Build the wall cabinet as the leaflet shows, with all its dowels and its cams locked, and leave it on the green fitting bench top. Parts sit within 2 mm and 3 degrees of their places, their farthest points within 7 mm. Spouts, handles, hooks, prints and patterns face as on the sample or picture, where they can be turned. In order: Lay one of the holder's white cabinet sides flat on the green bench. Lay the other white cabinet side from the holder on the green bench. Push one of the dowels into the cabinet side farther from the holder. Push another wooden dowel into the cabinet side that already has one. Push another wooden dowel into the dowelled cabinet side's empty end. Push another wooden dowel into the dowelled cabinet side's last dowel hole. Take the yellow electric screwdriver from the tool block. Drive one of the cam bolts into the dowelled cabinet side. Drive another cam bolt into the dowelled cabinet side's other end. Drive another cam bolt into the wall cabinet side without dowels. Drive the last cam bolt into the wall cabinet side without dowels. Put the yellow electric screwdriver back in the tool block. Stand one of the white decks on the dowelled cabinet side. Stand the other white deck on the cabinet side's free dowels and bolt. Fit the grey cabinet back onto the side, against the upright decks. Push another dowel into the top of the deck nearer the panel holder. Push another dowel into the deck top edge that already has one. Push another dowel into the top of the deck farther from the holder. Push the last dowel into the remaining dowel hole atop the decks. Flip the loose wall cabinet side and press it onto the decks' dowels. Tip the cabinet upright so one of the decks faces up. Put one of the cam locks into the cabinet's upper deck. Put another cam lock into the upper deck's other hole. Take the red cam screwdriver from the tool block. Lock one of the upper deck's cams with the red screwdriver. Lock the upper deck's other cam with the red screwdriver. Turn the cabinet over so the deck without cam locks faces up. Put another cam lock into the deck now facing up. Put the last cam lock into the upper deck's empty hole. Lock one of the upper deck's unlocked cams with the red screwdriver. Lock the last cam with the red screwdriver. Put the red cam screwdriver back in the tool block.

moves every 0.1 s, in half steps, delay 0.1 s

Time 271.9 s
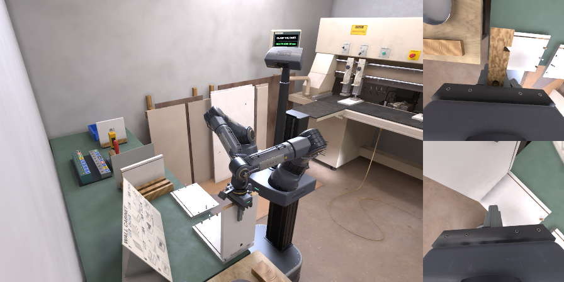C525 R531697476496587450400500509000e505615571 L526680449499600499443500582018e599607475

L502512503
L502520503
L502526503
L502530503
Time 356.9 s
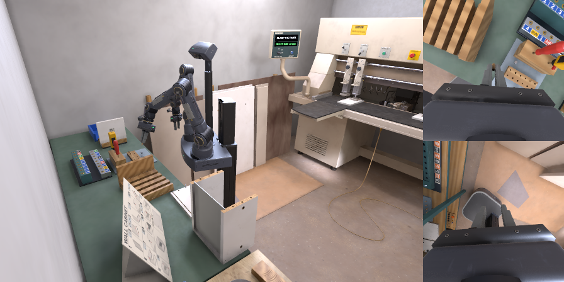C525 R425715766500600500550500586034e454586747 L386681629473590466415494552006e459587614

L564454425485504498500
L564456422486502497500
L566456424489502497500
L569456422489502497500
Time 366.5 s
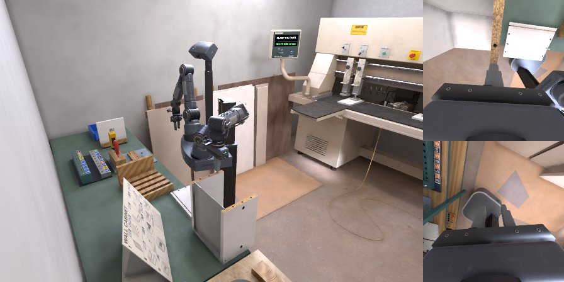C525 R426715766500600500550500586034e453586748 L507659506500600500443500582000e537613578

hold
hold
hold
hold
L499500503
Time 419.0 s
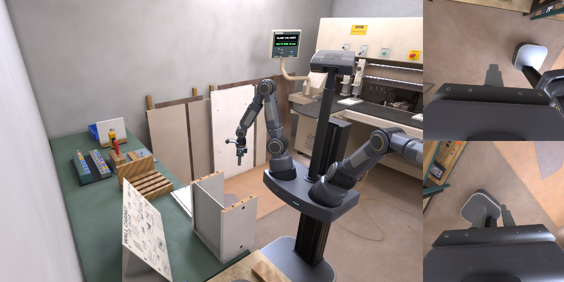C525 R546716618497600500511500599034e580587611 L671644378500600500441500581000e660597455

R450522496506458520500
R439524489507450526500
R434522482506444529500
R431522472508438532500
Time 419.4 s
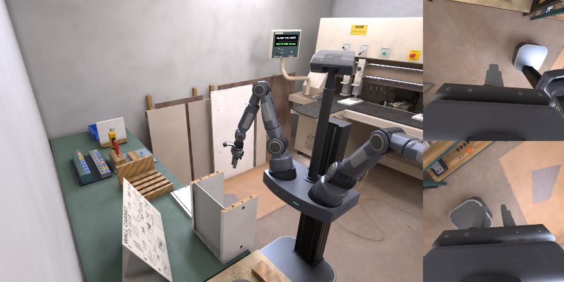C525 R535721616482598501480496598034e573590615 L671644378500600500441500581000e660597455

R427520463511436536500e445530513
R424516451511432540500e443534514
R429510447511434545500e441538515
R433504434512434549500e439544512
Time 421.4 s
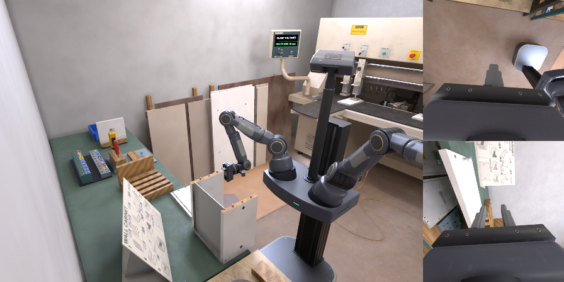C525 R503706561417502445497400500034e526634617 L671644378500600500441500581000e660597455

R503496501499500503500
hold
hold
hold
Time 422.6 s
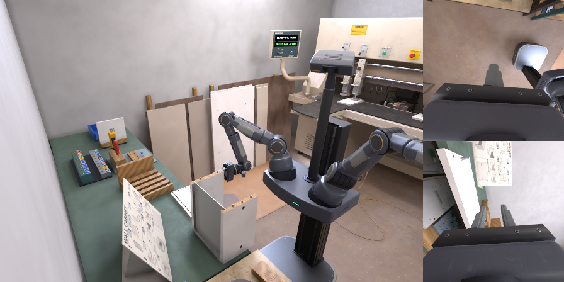C525 R503705562417500445500400500034e525635617 L671644378500600500441500581000e660597455

R497562499 L439496543496510505500
R494578499 L424494552497514507500
R493584497 L413494561495514508500
R490576492 L413496561495514508500
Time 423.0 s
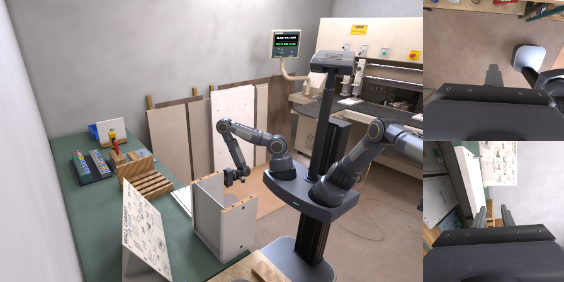C525 R502718561417500445500400500034e521650616 L659644386497600498447500585000e662591466

R478554483 L410496563496516509500
R464528476 L412496560496516509500
R456510471 L412496560496514509500
R455502469 L412494562498514508500
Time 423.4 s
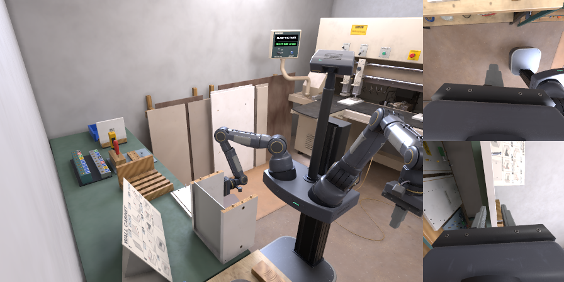C525 R497730557417500445500400500034e518661613 L639643399491599495457500590000e669587477

R456498471 L413494561498516508500
R456498471 L410496563496516509500
R464498476 L412496562496514509500
R472498482500500500466 L413496561498514508500
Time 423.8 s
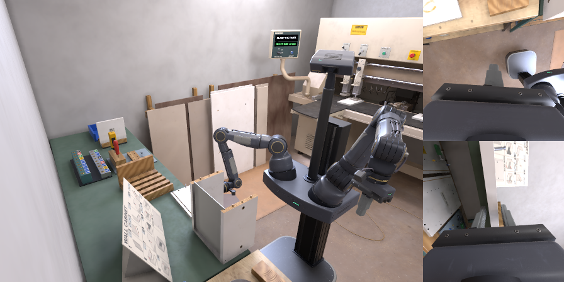C525 R487730551417500445500400500034e517659608 L619643413484599494467501595000e673586481

R484498489 L412496562499516510500
R495498496 L412496562499516510500
R500498500 L412494562499516510500
L411496565499516510500
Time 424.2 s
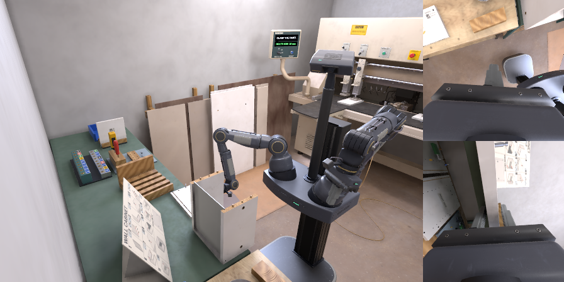C525 R482730548417500445500400500032e516658606 L600642426477597494478500598000e673586480

L412496562499514510500
L412496562499514510500
L410494563499516510500
L410494563499516510500
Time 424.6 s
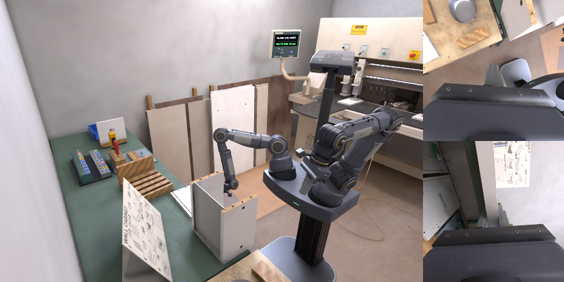C525 R482730548417500445500400500018e516658606 L581641439470595497489500599000e668586478

L413494561499514510500
L413496564499516510500
L416496562501516509500
L420496557501514509500
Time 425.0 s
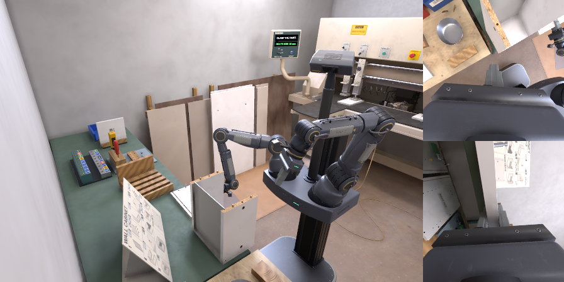C525 R482730548417500445500400500018e516658606 L561640453464593500501501600000e658586475

L439496543501510509500
L458496531501508506500
L483496515
L496498505
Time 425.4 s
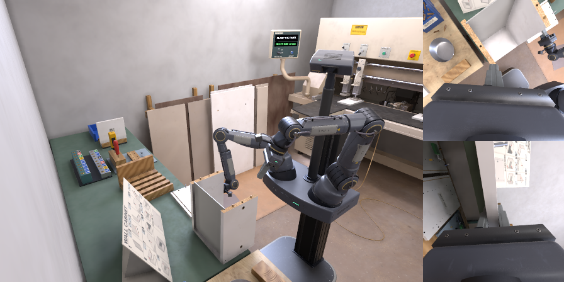C525 R482730548417500445500400500018e516658606 L547640463459591504509500600000e648587474

hold
hold
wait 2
L506498499
L508498497
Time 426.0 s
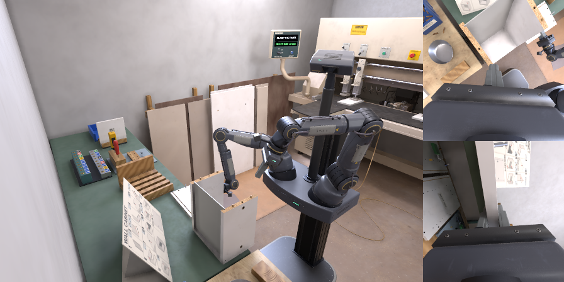C525 R482730548417500445500400500018e516658606 L546640463459591504510500600000e647587474

hold
hold
R504478502
R507454503499500498500
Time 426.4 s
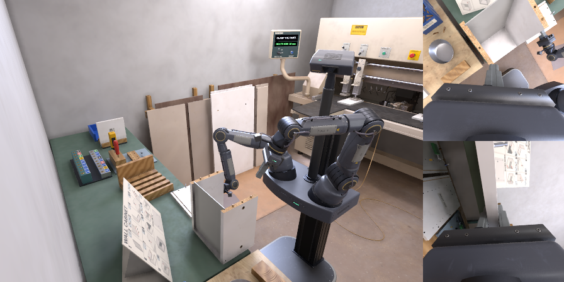C525 R482730548417500445500400500018e516658606 L547640463459591504510500600000e648587474

R509428504487500494500e514440519
R509416504474500488500e522438531 L504498500
R508414505461502479500
R509418504453500473500
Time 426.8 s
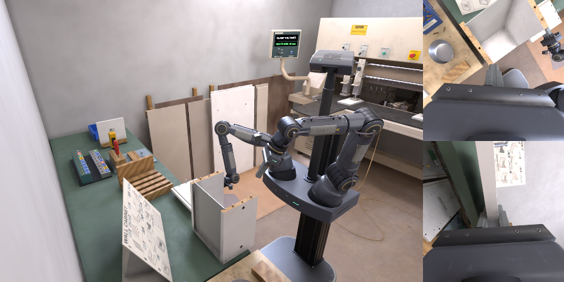C525 R484718549417502445493401508018e520646610 L546640463459591504510500600000e648587474

R509422504449500471500
R508422505446500470500
R509424504446500470500
R509424504448500469500
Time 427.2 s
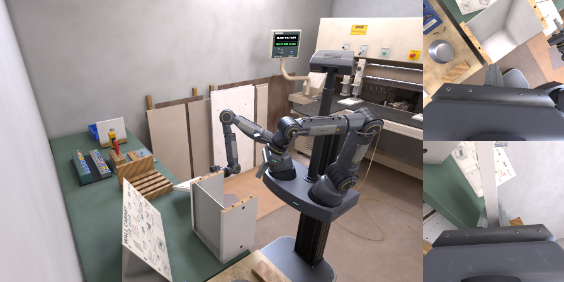C525 R485702550416501445470415543018e527632618 L546640463459591504510500600000e648587474

R507426503448500469500
R506426501448500469500e550450523
R504428502448500469500
R504428502446500470500
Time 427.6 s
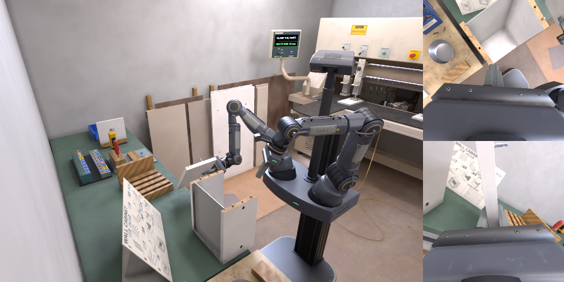C525 R486687551416502445452448571018e538618623 L546640463459591504510500600000e648587474

R504428500446500470500
R504430500448500469500
R502430499447500467500
R503432498445500468500
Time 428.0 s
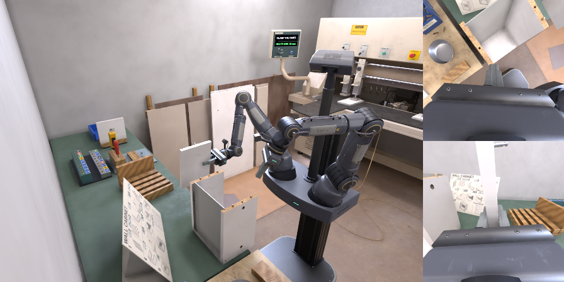C525 R486672551417502445445492583018e551606624 L546640463459591504510500600000e648587474

R504436495446502470500
R505440490448502469500
R508444486447500467500
R508448483446500470500
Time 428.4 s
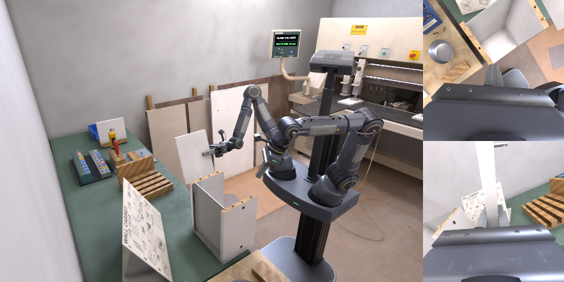C525 R487659549416502445450539578018e564596621 L546640463459591504510500600000e648587474

R508450479445500468500e528486492
R509454473448500469500e524488492
R513458468447500467500e519490488
R518462458446500470500e508494490
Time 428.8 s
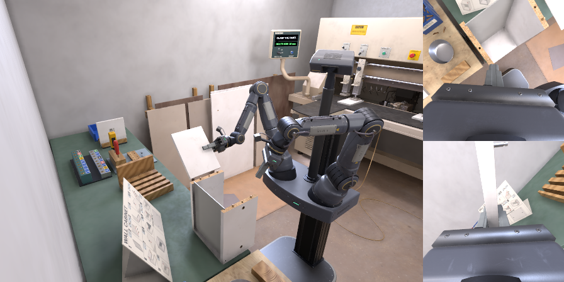C525 R488650545416502445466577554018e572591618 L546640463459591504510500600000e648587474

R527466438448500469500
R540468416449498471500
R551478397458498479500
R558490386472498485500
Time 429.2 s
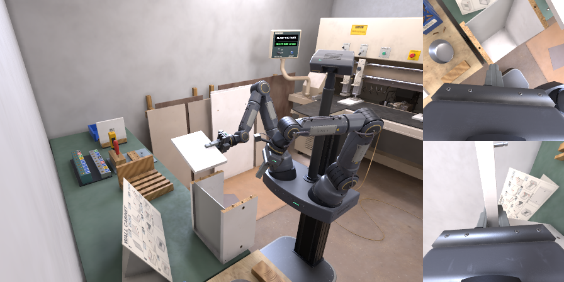C525 R493643531416501445488597520018e571591616 L546640463459591504510500600000e648587474

R562500381482496490500
R566504379487494494500
R567506380492494498500
R566506383493494500500e421556373
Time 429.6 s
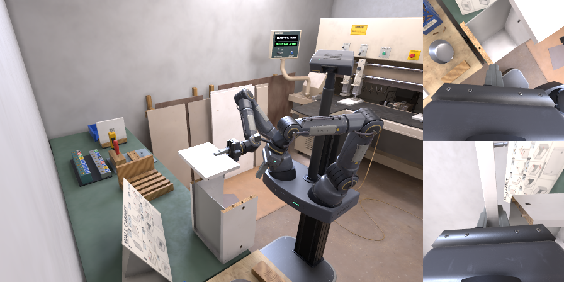C525 R505643507417501445498600504018e546602605 L546640463459591504510500600000e648587474

R561506394e443550375
R553512411496496500500e468542388
R534520446496498500500e483532423
R517526475496498500500e487528454
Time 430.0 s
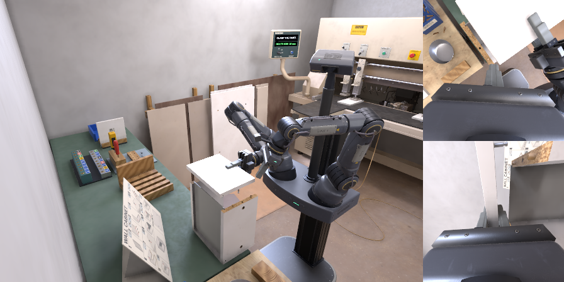C525 R517646483418501443500600501018e533612579 L546640463459591504509500600000e648587474

R506518494e491518478
Re496508493
hold
hold
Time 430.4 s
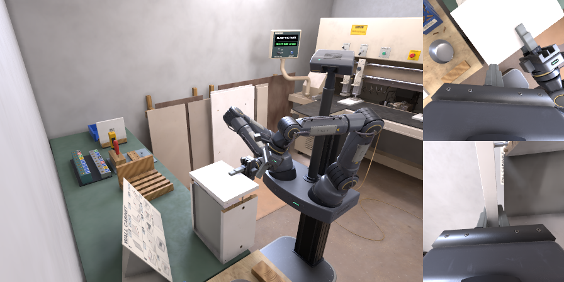C525 R520651480418501442501600500018e531616573 L546640463459591504510500600000e648587474

hold
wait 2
R503496501498502504500
hold
R503500501
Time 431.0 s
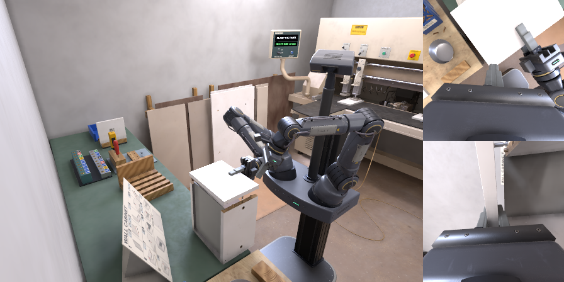C525 R520651480418500443500600500018e531616573 L546640463459591504510500600000e648587474

R502504503
R502506503
R504508502
R503508501
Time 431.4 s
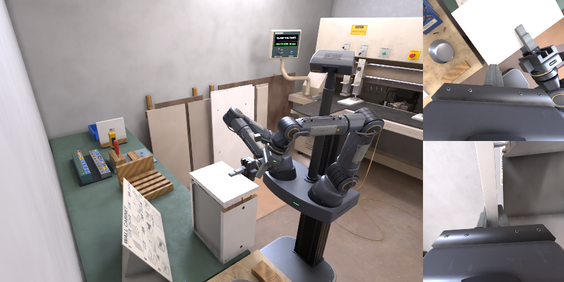C525 R520652480418500443500600500018e531617572 L546640463459591504510500600000e648587474

R503508501
R501506502
R501506502
R501508502
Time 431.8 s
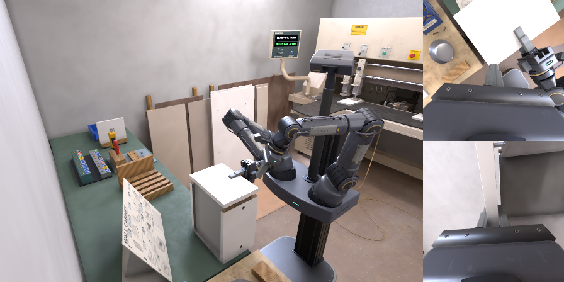C525 R520655480418500443500600500018e530618571 L546640463459591504510500600000e648587474

R501508502
R501508502
R501506502
hold
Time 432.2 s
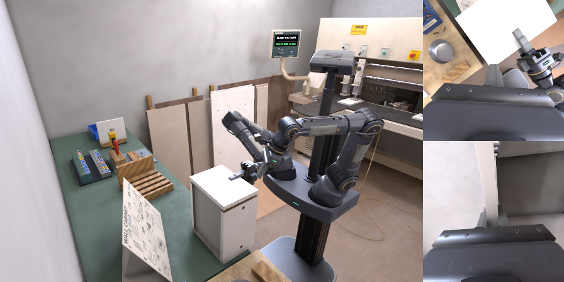C525 R520657480418500443500600500018e529620570 L546640463459591504510500600000e648587474

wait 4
R501494502
hold
hold
R503498501498502501526 L486506492499496498500
R503502501 L467514481499490494500
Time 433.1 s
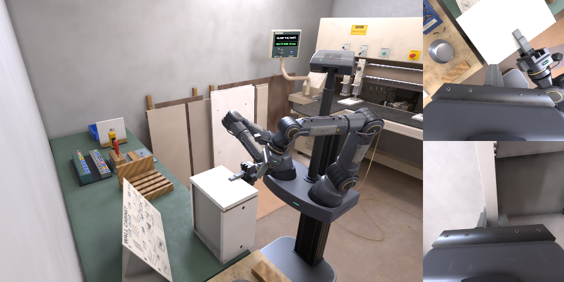C525 R520658480418500443500600500018e529620570 L546640463459591504510500600000e648587474

L444524467499484491500
R501502502 L426530457500478488500
L422534454500478486500
L431534461500480488500
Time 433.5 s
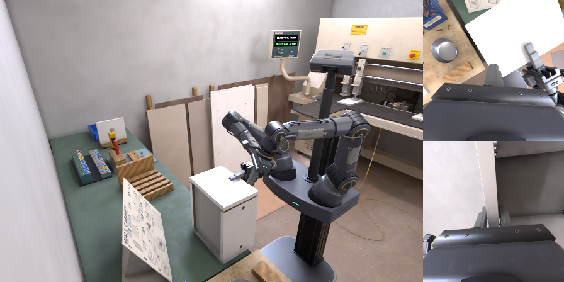C525 R520658480418499443499600499033e529620569 L535645456465594500498500600000e632591472

L453540473499486494500
L481540488499494498500
L497532495
L502524499
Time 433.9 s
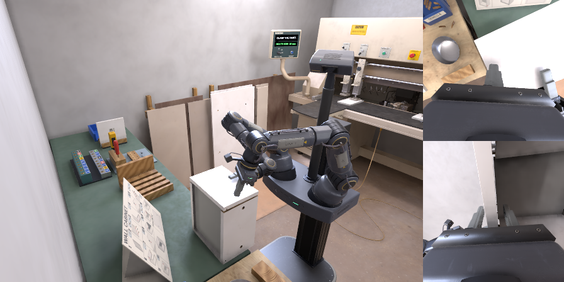C525 R519659480417499444500600499044e529621569 L524653450471596496488500599000e617598471

L501520502
L501526502
L501534502
L501542502501500497500
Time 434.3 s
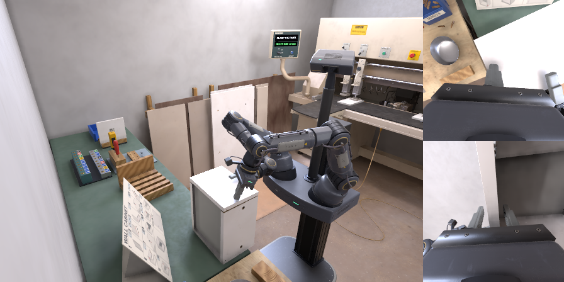C525 R520658480417499444500600499044e529621568 L524656449470595496488500599000e618598471

R500500500 L501548502
L501554502
L501554502
hold
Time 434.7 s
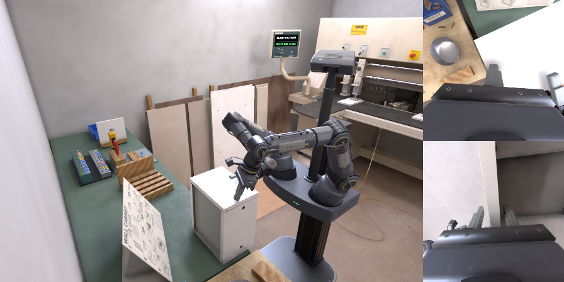C525 R520658480417499444500600499044e529621568 L524657449468595495488501599000e618597470

L500554504
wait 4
R495500496
hold
hold
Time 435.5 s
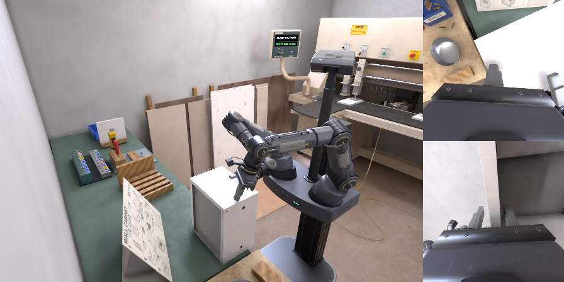C525 R520658480417499444500600499044e529621568 L524657449468595495487501599000e618597470

hold
L499558503
R497500499 L499560503
hold
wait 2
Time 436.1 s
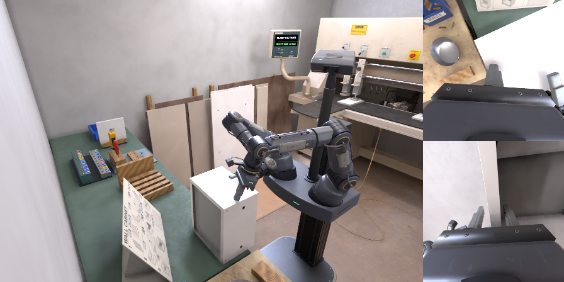C525 R520658480417499444500600499044e529621568 L524657449468595495487501599000e618597470

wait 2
L500538504
L500516504
L499484506
L494454513
L482448535499498506500
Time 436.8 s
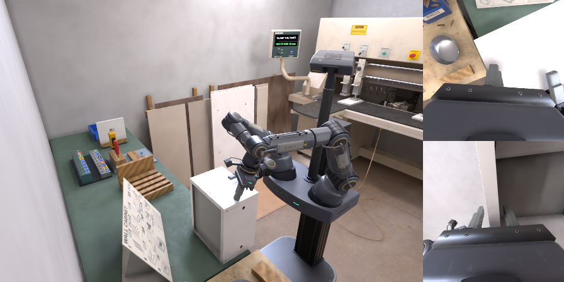C525 R519659479417500444500600499044e529621569 L524656449472596496488500599000e617598471

L468470558498496508500
L451490576499494510500
L439496588497494511500
L438498593497494511500
